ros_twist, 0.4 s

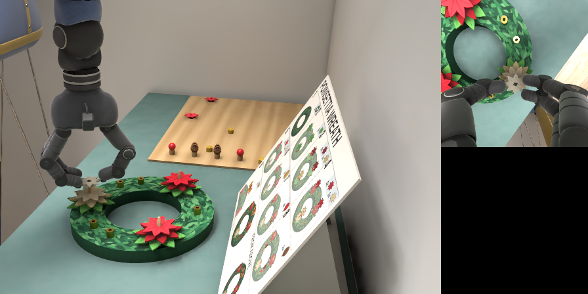R 501 -432 72, -1 0 -100, -93 -36 1, 28, tips 0 -27 158, 15 23 160, -15 23 160. Base. Camera 798 -1172 476, -7 92 -40, 99 10 3

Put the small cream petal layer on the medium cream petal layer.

twist: {linear: {x: 0.002, y: 0.000, z: -0.020}, angular: {x: 0.00, y: 0.00, z: 0.00}}
gripper: {position: 0.024}
thumb: {thumb_x: 0.000, thumb_y: 0.000, thumb_z: 0.000}
index: {index_x: 0.000, index_y: 0.000, index_z: 0.000}
middle: {middle_x: 0.000, middle_y: 0.000, middle_z: 0.000}
cmd_vel: {linear: {x: 0.000, y: 0.000}, angular: {z: 0.000}}
